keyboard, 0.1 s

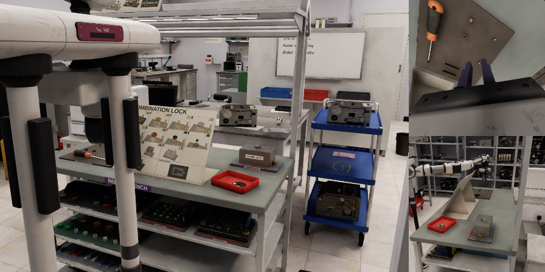R -500 379 1671, 1 100 0, -31 0 95, 22. Base. Camera 514, 0 25 97, 100 -1 0

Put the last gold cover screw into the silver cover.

> a21 f19 s7 q6
